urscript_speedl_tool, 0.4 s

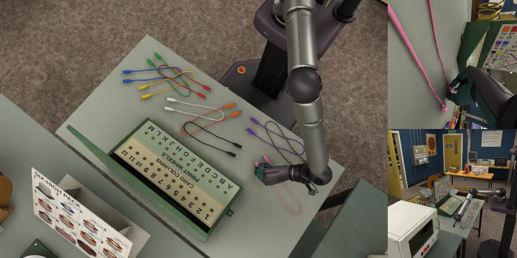R 246 1359 305, -43 65 62, -82 0 -57, 2, tips 15 35 125, 16 60 126, 6 44 74, -10 40 66, -21 39 59. Base. Camera 2192, -1 95 32, 100 1 0

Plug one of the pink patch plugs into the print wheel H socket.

speedl(in_tool([0.001, 0.000, 0.000, 0.00, 0.00, 0.00]), a=5)
rq_move(255)
set_thumb([0.003, 0.034, -0.016])
set_index([0.005, -0.034, -0.015])
set_middle([0.000, 0.001, -0.005])
set_ring([0.000, 0.000, -0.008])
set_little([0.000, 0.000, -0.006])
set_base([0.000, 0.000, 0.000])
